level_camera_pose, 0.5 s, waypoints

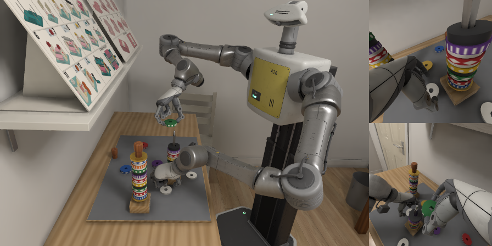R -35 445 912, 18 94 -29, -91 4 -42, 30, tips 14 18 124, 17 81 124, 7 49 68, -11 47 60. L -44 665 810, 6 94 34, 100 -4 -7, 39, tips 13 -13 128, 16 -89 129, 7 -47 80, -11 -43 71. Base. Camera 1569, 2 44 90, 100 -5 0
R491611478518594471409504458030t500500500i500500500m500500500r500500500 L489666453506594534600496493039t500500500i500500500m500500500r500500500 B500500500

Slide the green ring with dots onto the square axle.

R496612468516595472409503459015t501511499i501489497m500499501 L489666452506594534600496493040
